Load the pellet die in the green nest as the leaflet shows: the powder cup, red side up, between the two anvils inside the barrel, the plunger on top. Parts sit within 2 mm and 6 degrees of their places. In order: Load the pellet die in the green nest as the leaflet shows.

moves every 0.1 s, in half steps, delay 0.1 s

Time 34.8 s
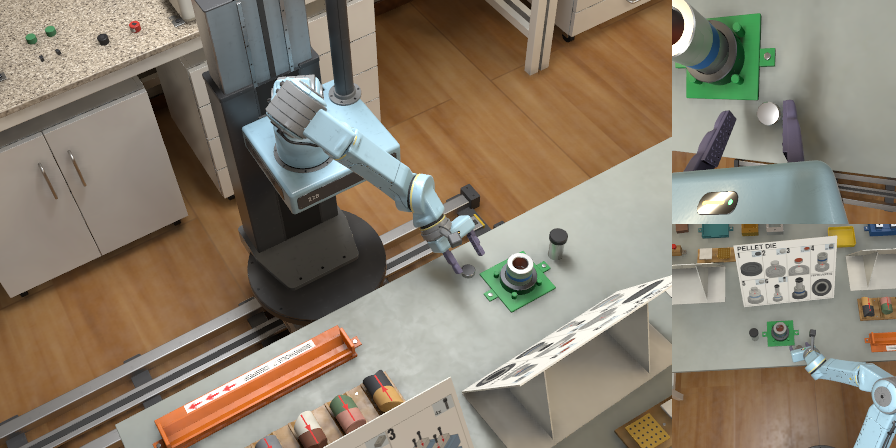C551 R532907536545573448424501435058e452812572

R507516504
R512532508500500500485
R510534507
R503522504500500500478
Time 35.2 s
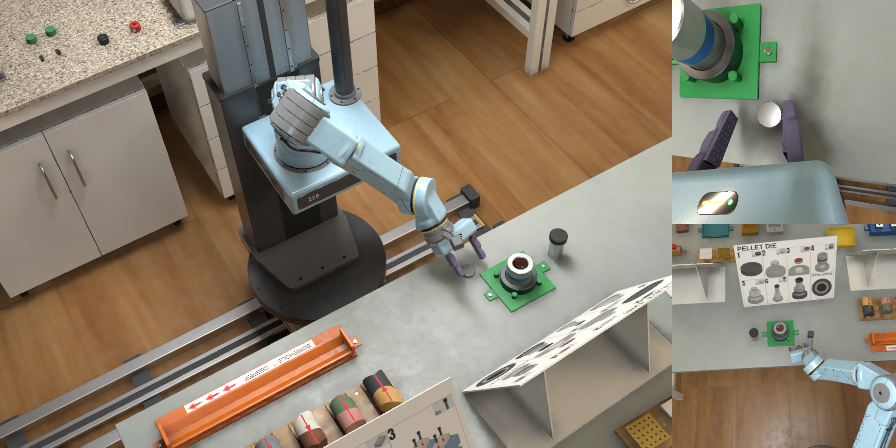C551 R534912537545573449424501435046e454817568

R501510503
R503504504
hold
hold
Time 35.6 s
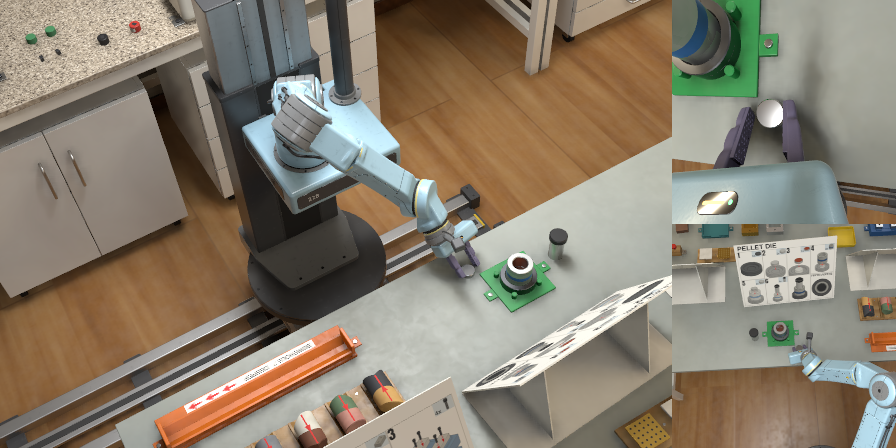C551 R534913537545573448424501435035e455818568

R500500500500500500490
hold
hold
hold
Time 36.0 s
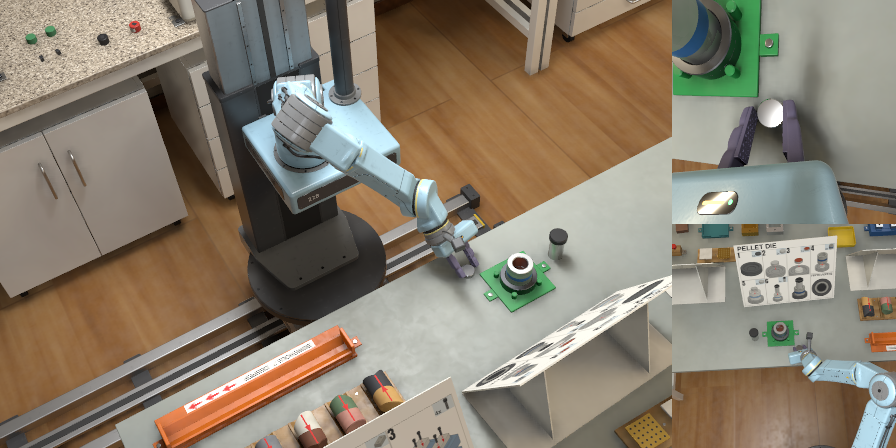C551 R534913537545573448424500435031e455818568

R500500500500500500492
hold
hold
R501480498
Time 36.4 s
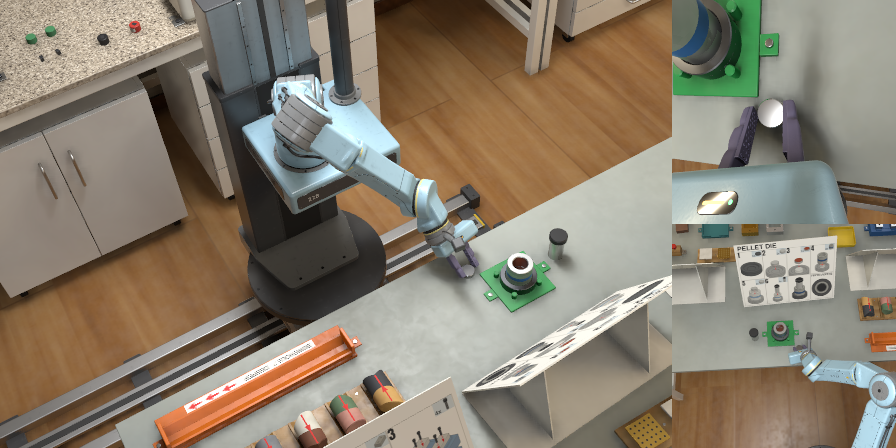C551 R534913537545573448424500435030e455818568

R505458498500498500500
R524436496500496500500
R544424488500494500500
R567430482500492500500e547464545
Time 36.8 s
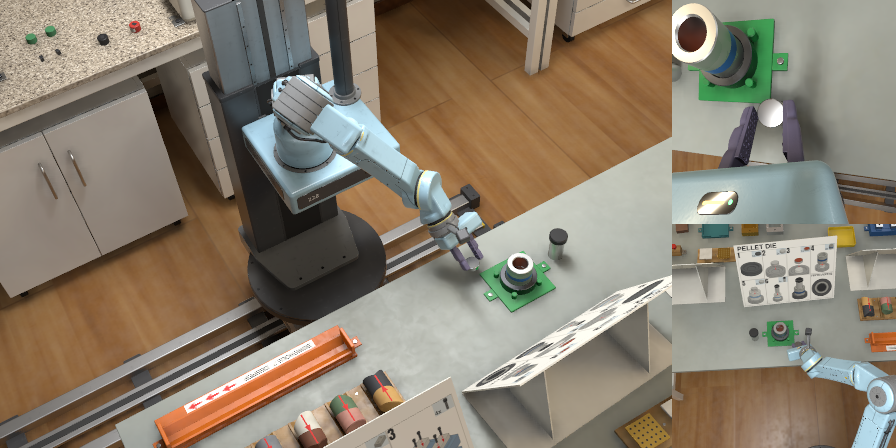C551 R538903536546573449426500433030e456811573

R581446480500492500500e560484532
R584464479500492500500e564500520
R575474483e553512506
R557492483e540520495
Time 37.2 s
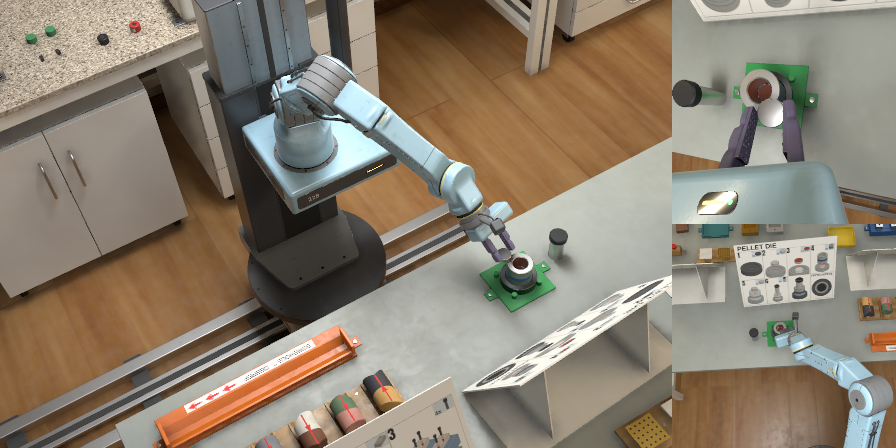C551 R555892532549573452430501429030e468806581

R535508488
R516510494498498499500
R505508498
hold
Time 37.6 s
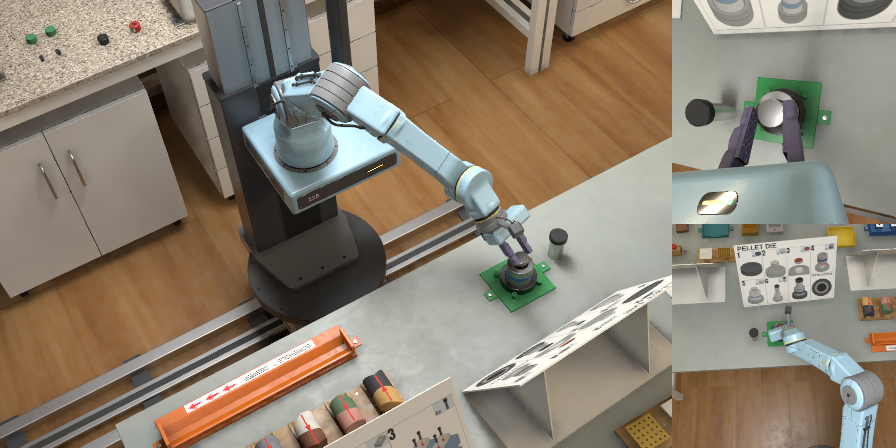C551 R561894529550572452430500428030e474811579

R499502502
hold
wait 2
R500502500
R500508500
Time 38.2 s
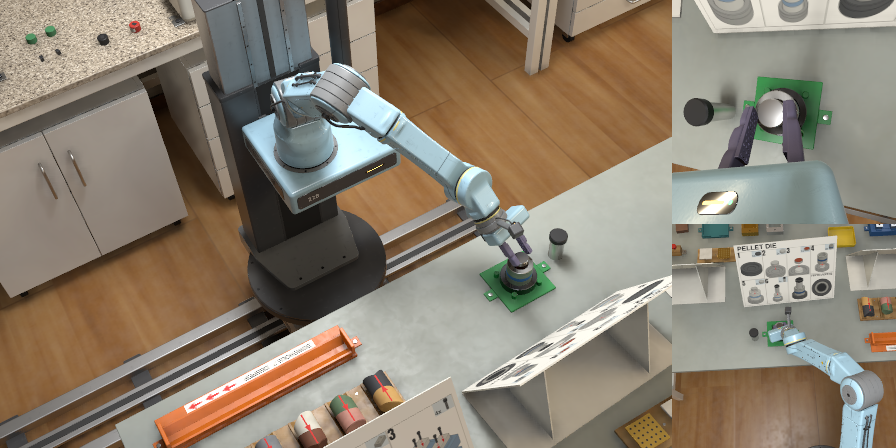C551 R561894530550572452430500428030e474811579

R497510501
R497508501
R500508500
R500508500
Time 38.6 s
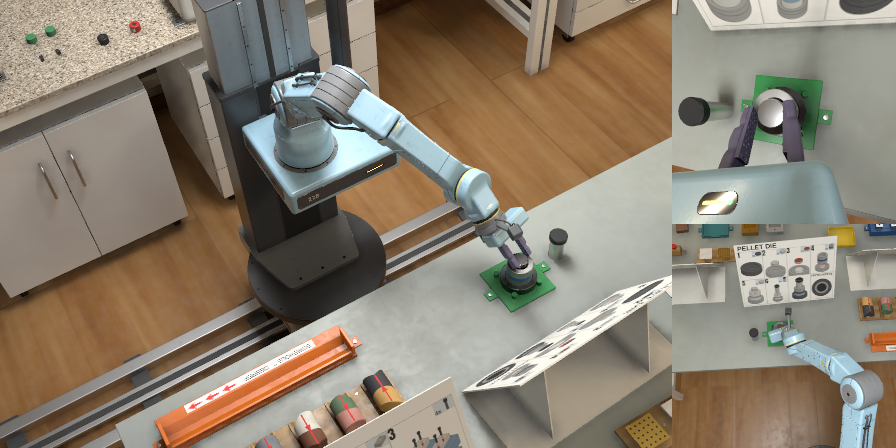C551 R561896530550572452430500428030e475811579

R500506500
R500504500
R500504500
hold
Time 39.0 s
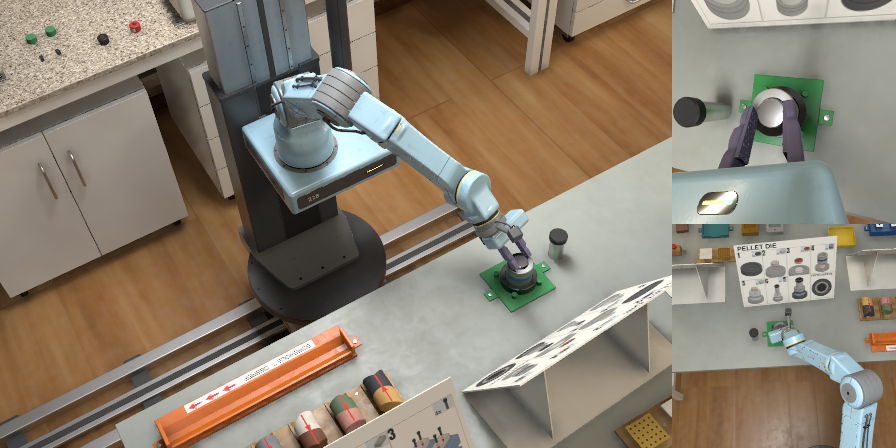C551 R561897530550572452430500428030e475812578

hold
R500500500502500501511
hold
hold
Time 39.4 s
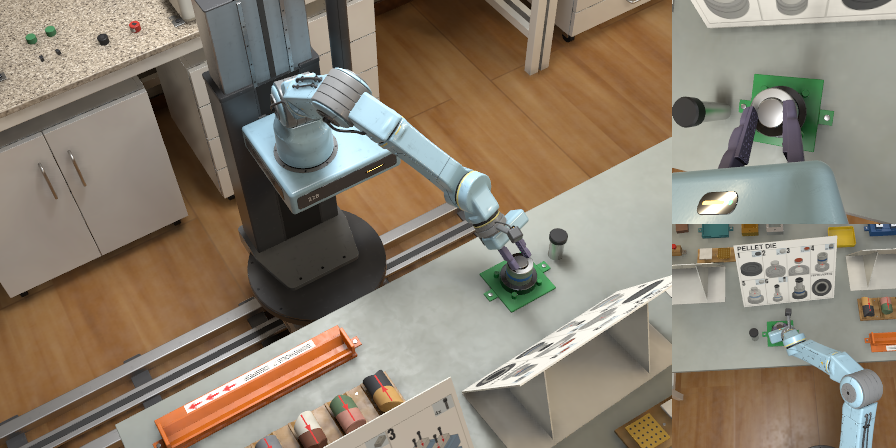C551 R561897530549573452430500428033e475812578

hold
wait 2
R498498499
R498494499
R504478502
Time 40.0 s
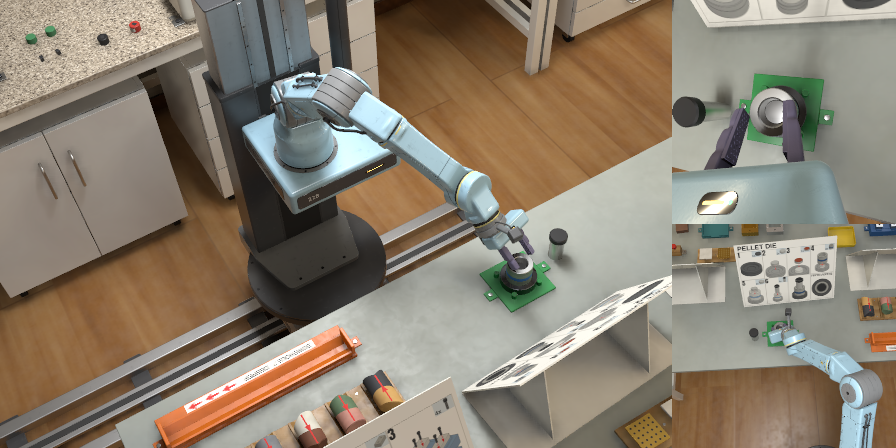C551 R561897530549573453430500428042e475812578

R513462509498496499522
R542462527496488498500
R567470544496482498500
R578484549499480497500e529514501
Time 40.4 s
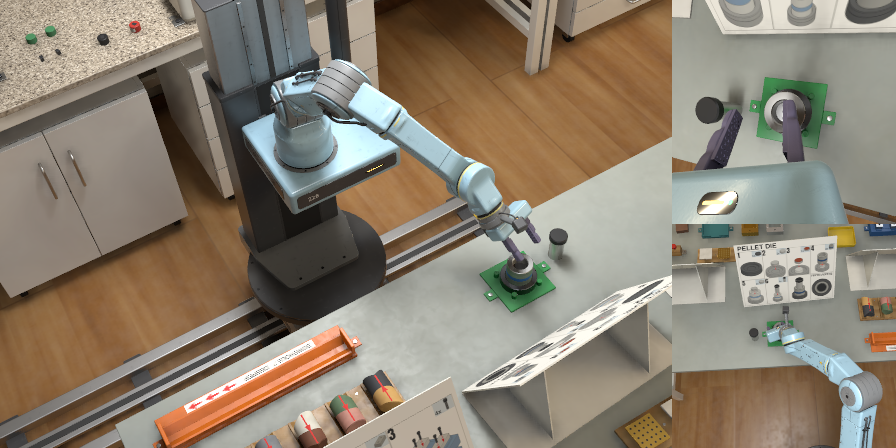C551 R565891532552572454433500426056e476810581

R571492546499484497500e530520497
R554506535498490499500e531518500
R536514527
R515514510
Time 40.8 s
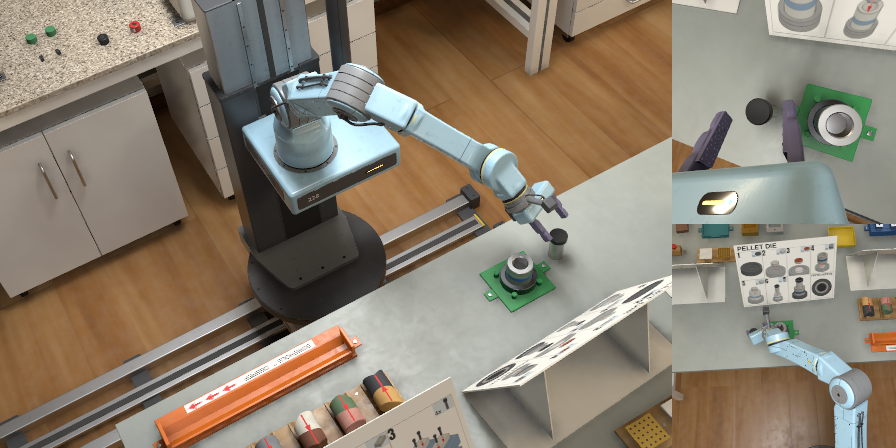C551 R581890543558571459443500418064e484814582

R504510502
hold
R499502502
R500502500
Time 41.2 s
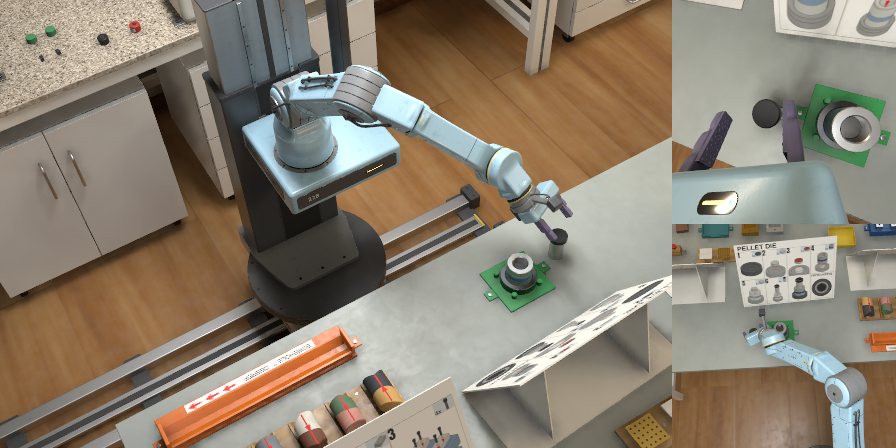C551 R582891543558571459443500418064e485814582

hold
hold
hold
R505524504
R510546507500498500488
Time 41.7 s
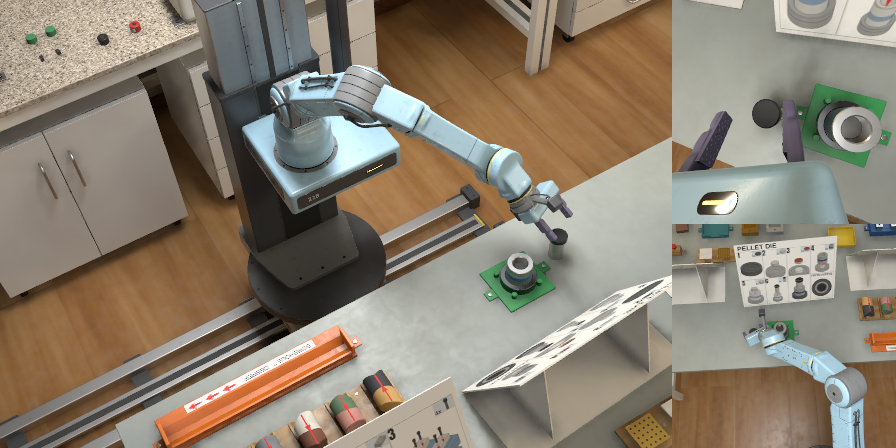C551 R582892543558571459443500418064e486815581

R510546507
R503530504500500500481
R501516503
R501506503
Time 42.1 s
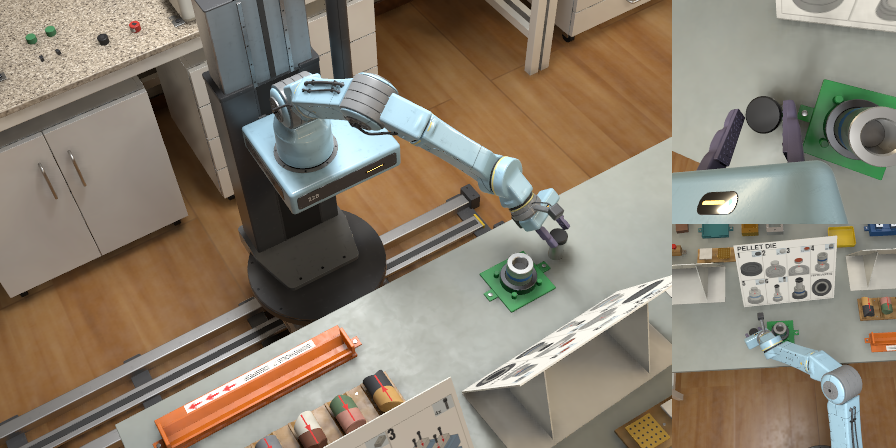C551 R584900545558571460443500418043e489818580

hold
hold
R501500498500500500487
hold
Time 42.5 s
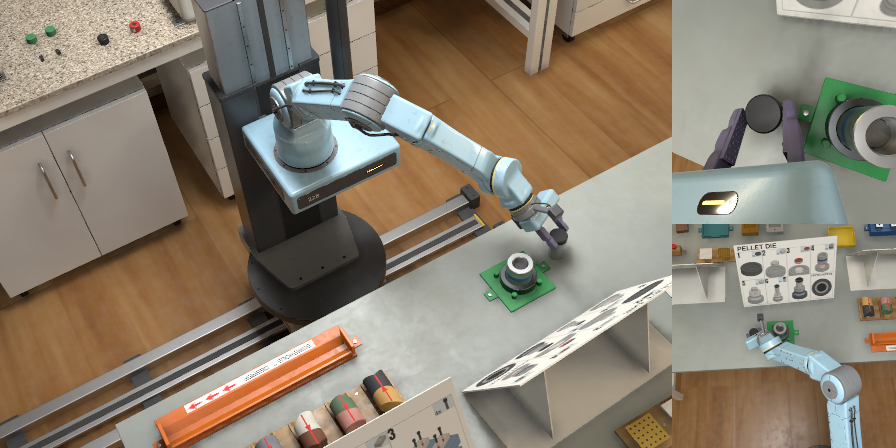C551 R584901545558571460443500418041e489819580

R500500500
hold
hold
hold
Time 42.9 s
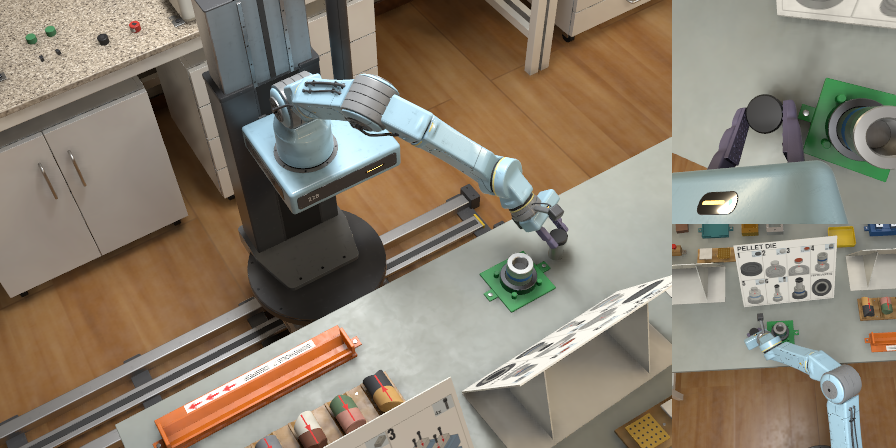C551 R584901545558571460443500418039e489819580

R498482499
R495458497500502500500
R481432489501508498500
R461418474501512498500e458456517
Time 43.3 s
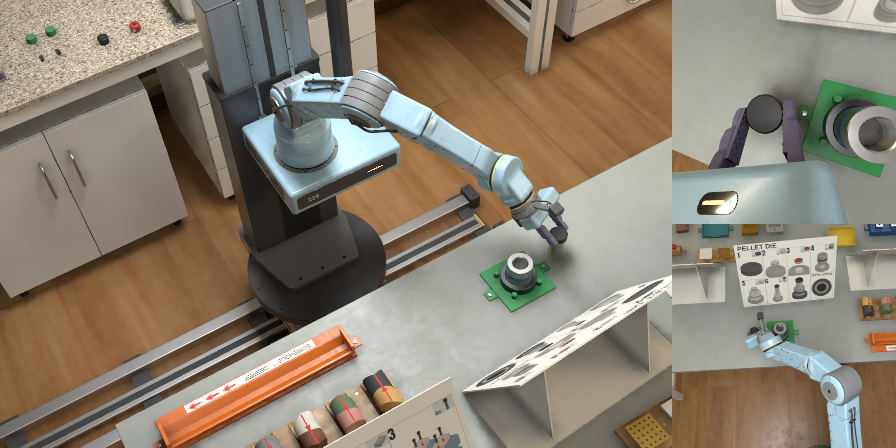C551 R584897545558571459443499418039e488816582

R440426459500516500500e446458511
R427444453500516500500e445464507
R428462451500514500500
R435476455500510500500
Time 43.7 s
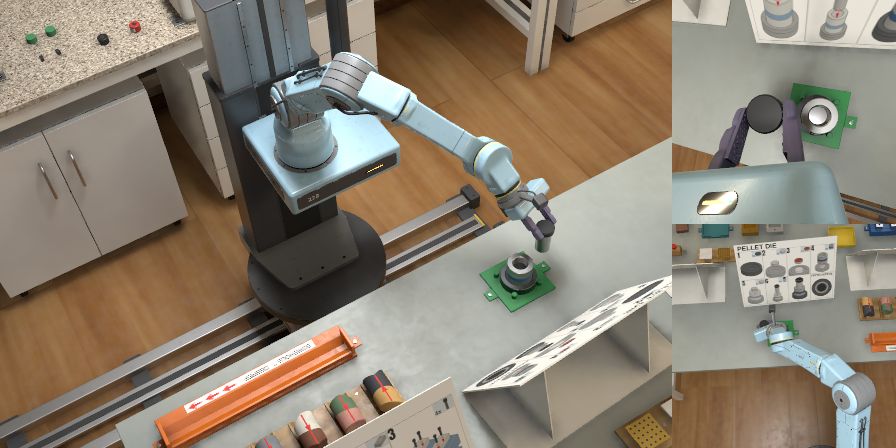C551 R570881536552571453433500425039e475806585

R452492466
R470504479499502497500
R485510490
R496508498500500500500
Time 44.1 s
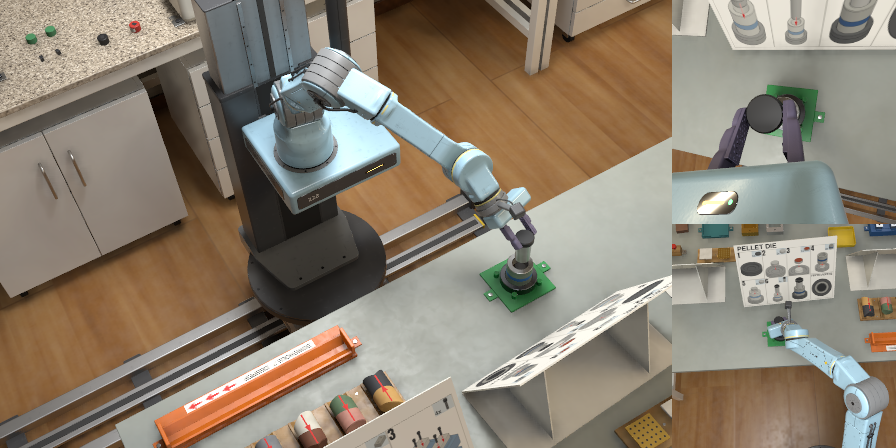C551 R561880529551571451431500428039e471804585

R500504500
hold
hold
hold
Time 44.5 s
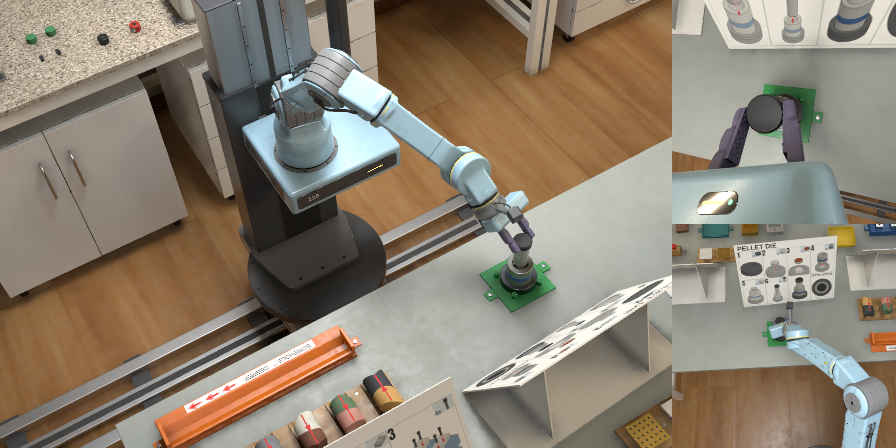C551 R560881529551571451431500428039e471805584

hold
R500500500
R500502500
R500506500
R499506502
R499508502
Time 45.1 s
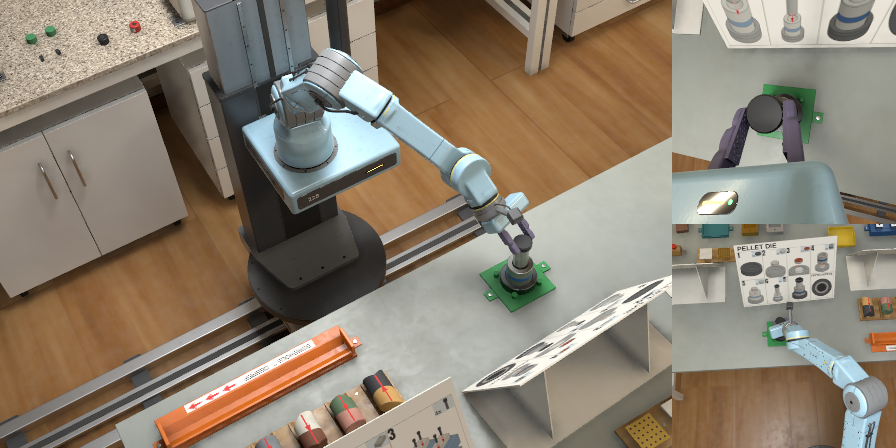C551 R560883529551571451431500428039e471805584

R499506502
R500508500
R500508500
R499510502
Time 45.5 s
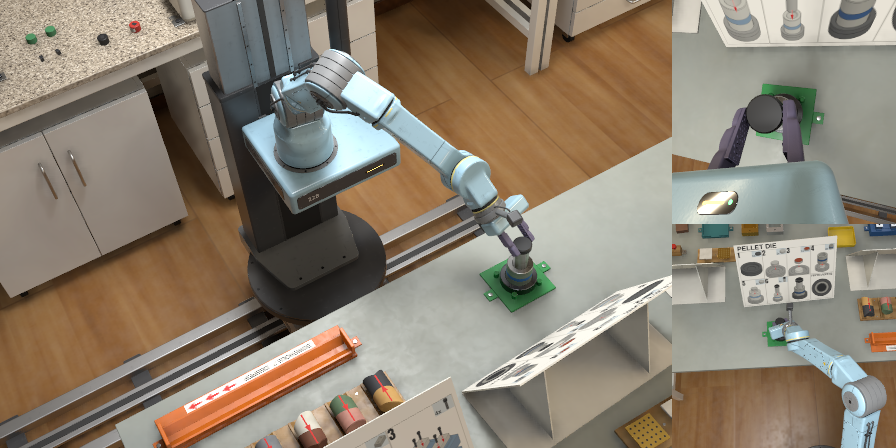C551 R560885529551571451431500428039e472805584

R499506502
R499506502
R499508502
R499506502
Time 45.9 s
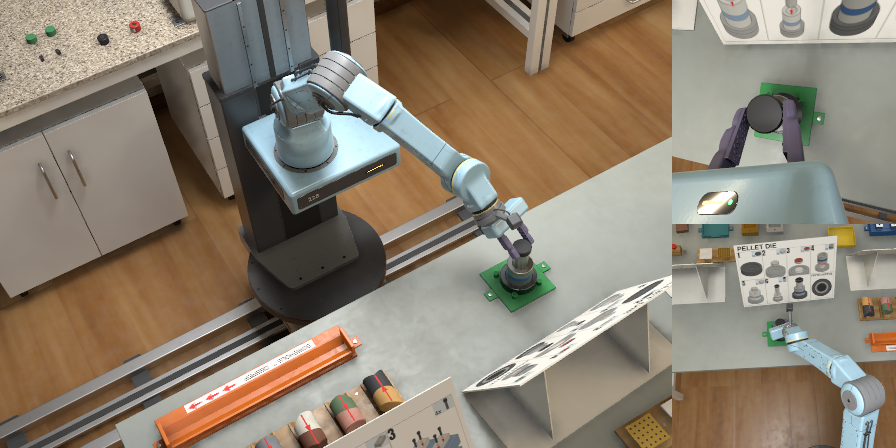C551 R560887529551571451431500428039e473806584

R499504502
R499504502
R499504502
R500502500
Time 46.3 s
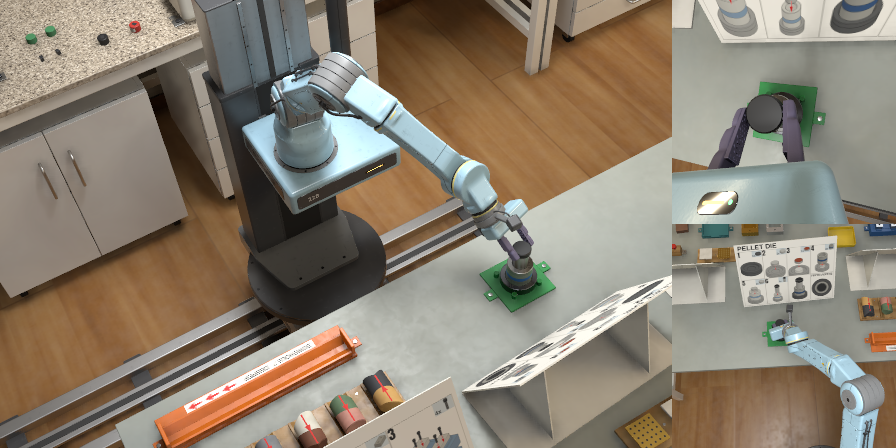C551 R560888529551571451431499428039e474807583

hold
hold
R500498500
hold
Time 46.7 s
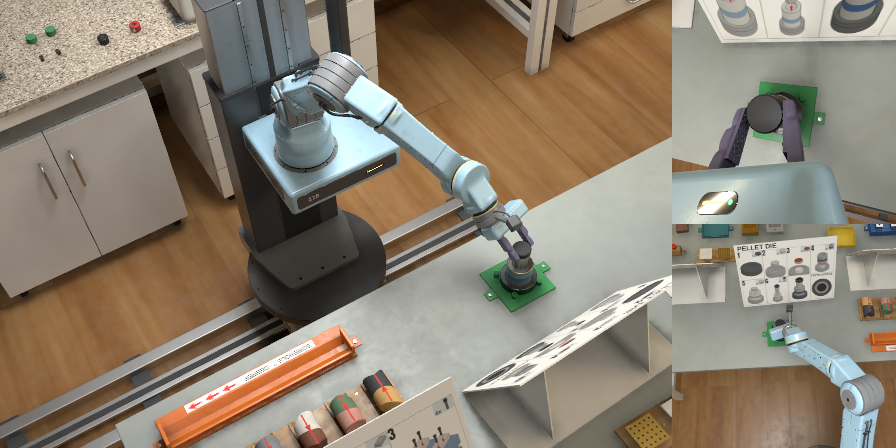C551 R560888529551571451431500428039e474807583

hold
hold
R500500500500500500523
hold
hold
